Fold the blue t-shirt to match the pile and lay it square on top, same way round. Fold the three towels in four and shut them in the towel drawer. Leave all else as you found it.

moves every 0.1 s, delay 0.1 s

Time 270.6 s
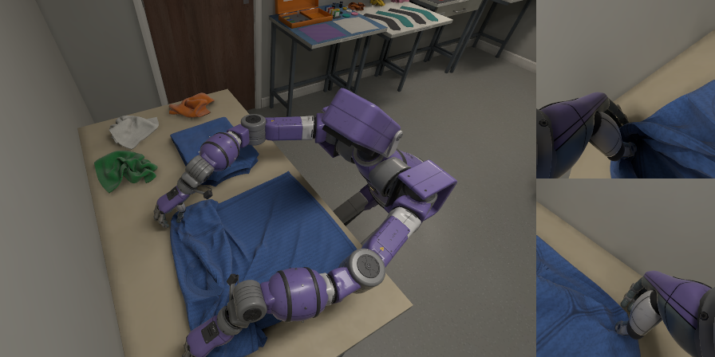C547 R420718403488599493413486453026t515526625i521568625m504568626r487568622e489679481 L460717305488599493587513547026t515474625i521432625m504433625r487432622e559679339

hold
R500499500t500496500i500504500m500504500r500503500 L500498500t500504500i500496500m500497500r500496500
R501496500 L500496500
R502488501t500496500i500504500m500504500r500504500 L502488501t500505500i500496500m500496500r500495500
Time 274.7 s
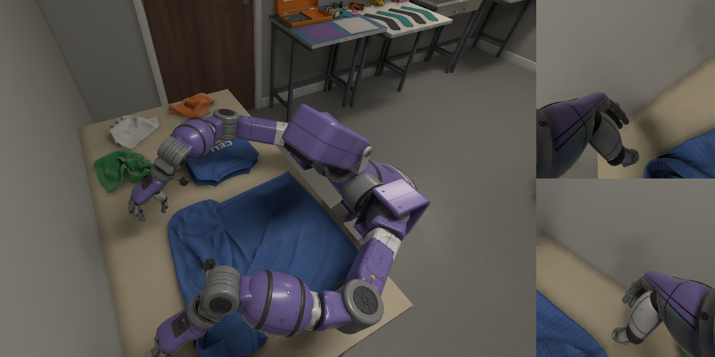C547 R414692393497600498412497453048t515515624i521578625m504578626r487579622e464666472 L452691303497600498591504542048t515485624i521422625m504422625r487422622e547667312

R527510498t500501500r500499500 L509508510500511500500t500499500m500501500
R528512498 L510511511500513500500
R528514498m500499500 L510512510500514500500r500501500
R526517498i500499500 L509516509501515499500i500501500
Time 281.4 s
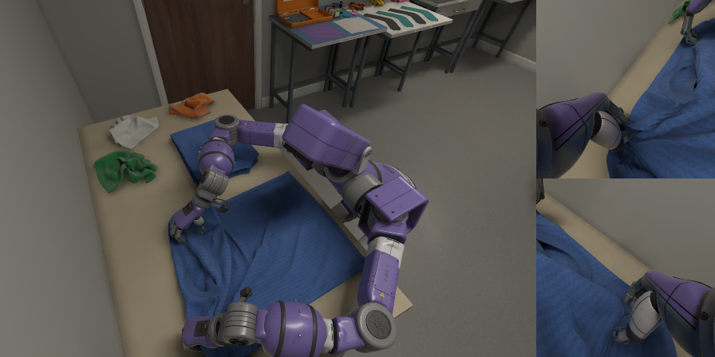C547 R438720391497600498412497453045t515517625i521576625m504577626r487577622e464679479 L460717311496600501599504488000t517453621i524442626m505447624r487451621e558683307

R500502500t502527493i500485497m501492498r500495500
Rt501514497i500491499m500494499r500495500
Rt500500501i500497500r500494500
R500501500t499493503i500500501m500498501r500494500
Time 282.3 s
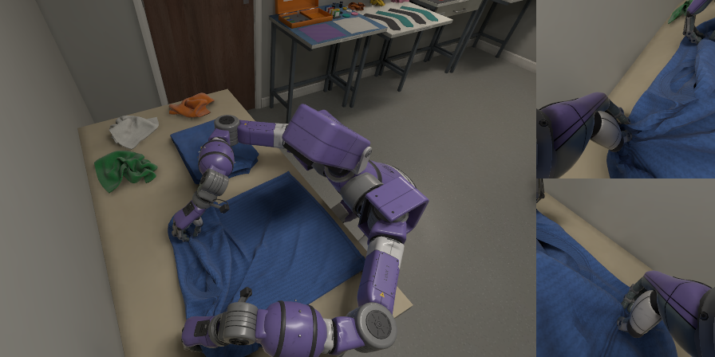C547 R438720391497600498412497453016t515533623i521563624m504566624r487562622e464679479 L460717311496600501599504488000t517453621i524442626m505447624r487451621e558683307

Rt500491501i500507501m500505500r500508500
Rt500489501i500509501m500507500r500510500
R500501500t500490501i500509501r500508500
Rt499491501i500508501m500504501
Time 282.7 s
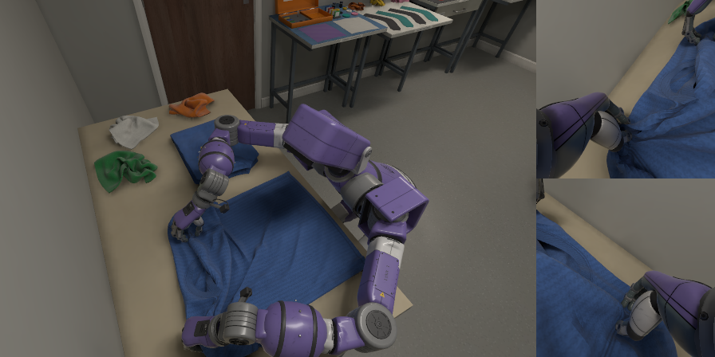C547 R438720391497600498412497453028t515526624i521568625m504571625r487570622e464679479 L460717311496600501599504488000t517453621i524442626m505447624r487451621e558683307

Rt499492501m499503501
hold
Rt500498500i500501500m500501500r500498499
Rt501510498i500495499m500498499r500495499
Rt502520496i500489498m500494499
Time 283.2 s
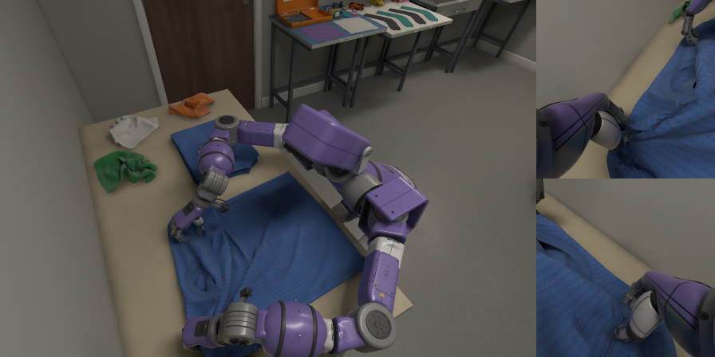C547 R438720391497600498412497453038t515521624i521574625m504573625r487573622e464679479 L460717311496600501599504488000t517453621i524442626m505447624r487451621e558683307

Rt503530491i500483496m500491498
Rt503529489i500482495m501491498r500498500
Rt501516493m501493498r500496500
R500501500t500502500i499494499m500497500r500495500
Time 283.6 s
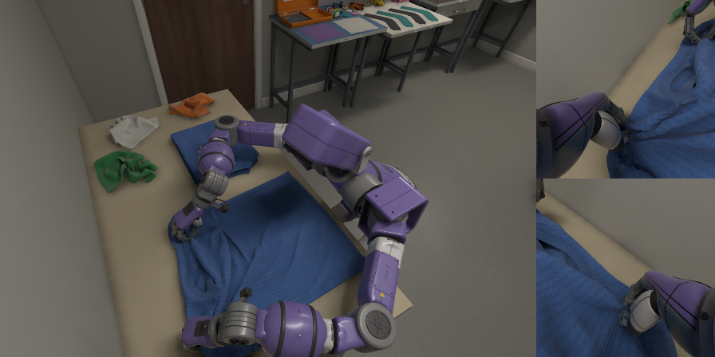C547 R438720391497600498412497453001t517547618i521561623m504564623r487568621e464679479 L459717311496600501599504488000t517453621i524442626m505447624r487451621e558683307

Rt499497502i499496500m500499501r500495500
Rt499494503i500498500r500496500
R500502500t499493504r500497500
Rt499493503i500500501m500500501
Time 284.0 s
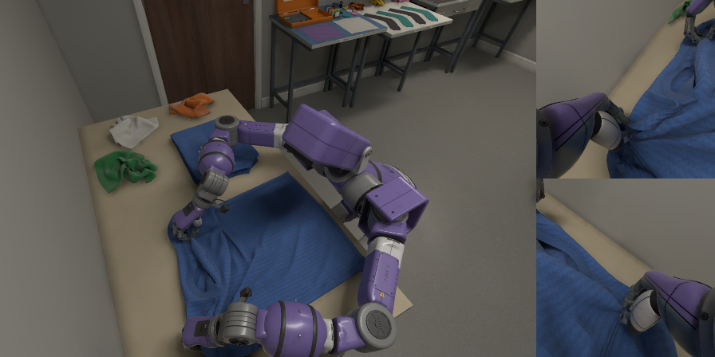C547 R438720391497600498412497453001t517545619i521560624m504563624r487562621e464679479 L460717311496600501599504488000t517453621i524442626m505447624r487451621e558683307

Rt499493502i500502501m500501501r500501500
Rt499490502i500505501m500503501r500505500
Rt500489502i500506501m500504501r500506500
R500501500t500491502i500506501m499504501
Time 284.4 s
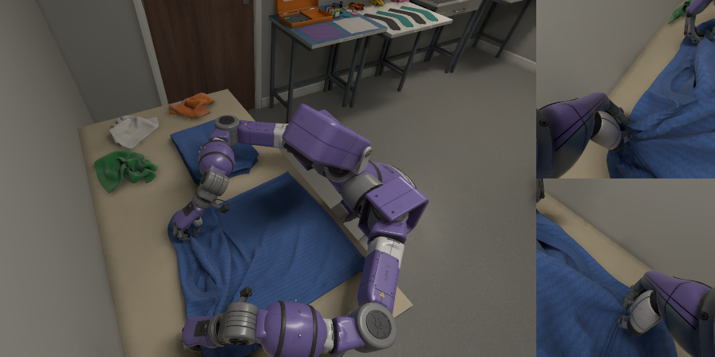C547 R438720391497600498412497453011t515536623i521561624m504563624r487562621e464679479 L460717311496600501599504488000t517453621i524442626m505447624r487451621e558683307

Rt500492501i500506501m499504501
Rt500498501i500503501m500501501r500498500
Rt500501500i500501500
Rt501510498i500496499m500497499r500495500
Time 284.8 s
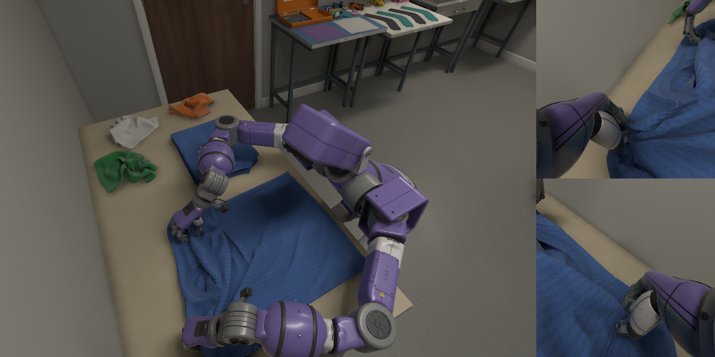C547 R438720391497600498412497453023t515529624i521566625m504567625r487566621e464679479 L460717311496600501599504488000t517453621i524442626m505447624r487451621e558683307

Rt501517495i500492498m500495498
Rt502523491i500487496m500493497
Rt503527487i499484494m500492497
Rt503519491r500499500
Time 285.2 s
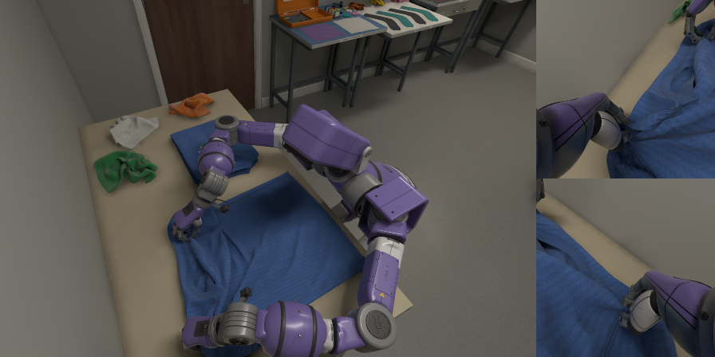C547 R438720391497600498412497453005t516541621i521561624m504563624r487561621e464679479 L459717311496600501599504488000t517453621i524442626m505447624r487451621e558683307

R500501500t502516493i499489497
Rt502513495i500490497m501495499r500498500
Rt501508497i500492498m501496499r500498500
R499502501t501506498i500493498m500496499r500497500
Rt501505498m500496499
R500502500t501510496i500491497m500495499
Rt503521489i500485494m501492497
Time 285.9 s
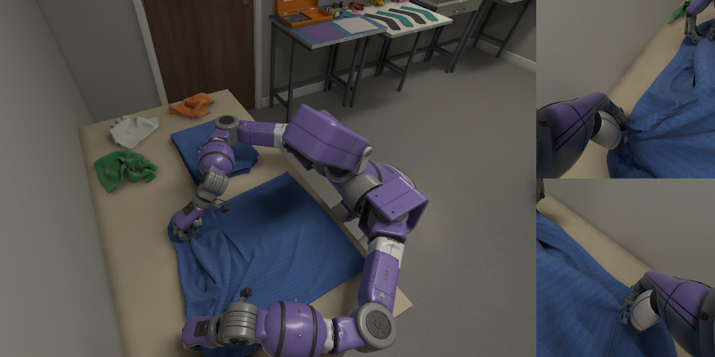C547 R438720391497600498412497453001t516544621i521560624m504560624r487557621e464679480 L460717311496600501599504488000t517453621i524442626m505447624r487451621e558683307

Rt503525487i499482493m501491496
Rt503525486m500490496
Rt503526486i499481492
Rt504526485i500480492m500489496r500499500
R499501501r500498500
Rt505527485i501479492
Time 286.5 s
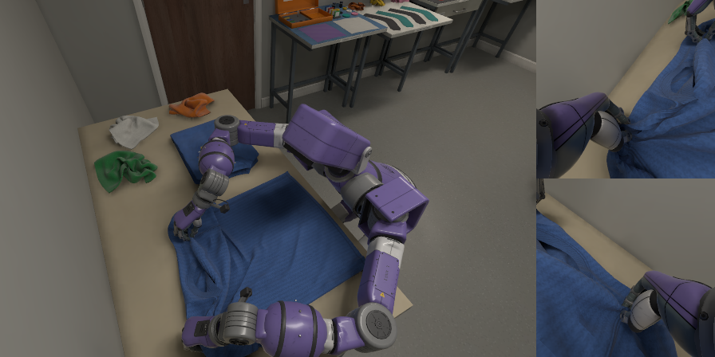C547 R438720391497600498412497453000t515545621i518560625m503560625r487557621e464679479 L460717311496600501599504488000t517453621i524442626m505447624r487451621e558683307

R499502501m501489495
R500502500i502478491r500499500
R500502500t505528484r500499500
hold
Rm501489495
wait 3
R499499501 L499497500
R499497501 L499494500
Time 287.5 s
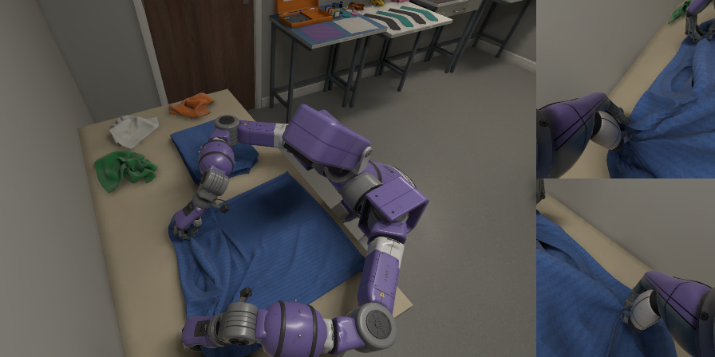C547 R438720391497600498412497453000t514545621i516560625m504559625r487555621e464679479 L460717311496600501599504488000t517453621i524442626m505447624r487451621e558683307

R498493501 L499490500
R498489500 L498488500
R496485500 L497486499500498500500
R493484500 L496485498500495501500
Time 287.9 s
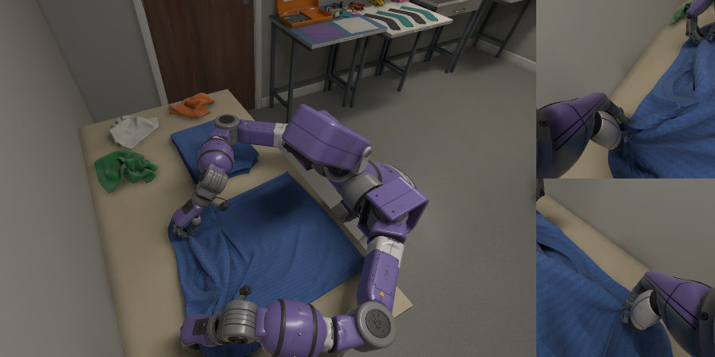C547 R438717391497600498412497453000t514545621i516560625m504559625r487555621e464678479 L459713311496600501599504488000t517453621i524442626m505447624r487451621e557681307

R489484500500500501500 L495486497500493501500
R486485499 L494489497500492501500
R483487499499500501500 L494492496500491501500
R482490499499500501500 L494493496499491501500
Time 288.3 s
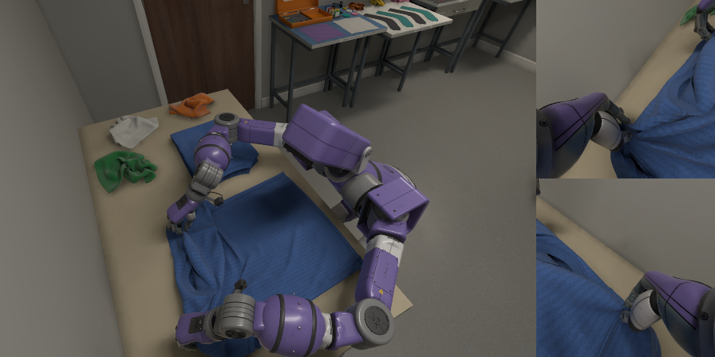C547 R434711391497600498412496453000t514545621i516560625m504559625r487555621e464675478 L457708310495600500600505497000t517453621i524442626m505447624r487451621e555679307

R482492500499500502500 L494495496499492501500
R481493499 L494497496500493501500
R483494499 L495499496500494501500
R486496499500500501500 L496499497500495501500
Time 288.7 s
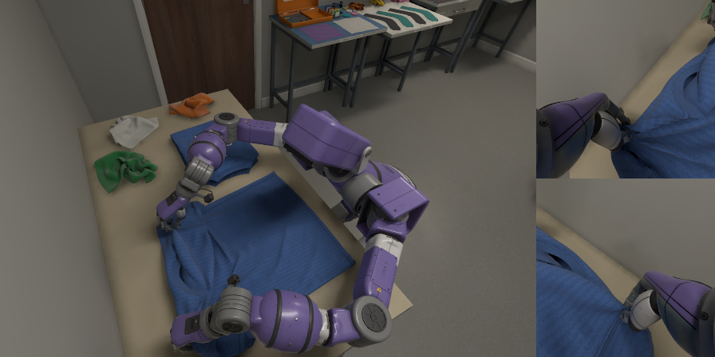C547 R426707391495600497412494453000t514545621i516560625m504559625r487555621e464674477 L454706309494600499599506509000t517453621i524442626m505446624r487451621e554677308

R489497500 L497499498
R492499500 L497499498500498500500
hold
hold
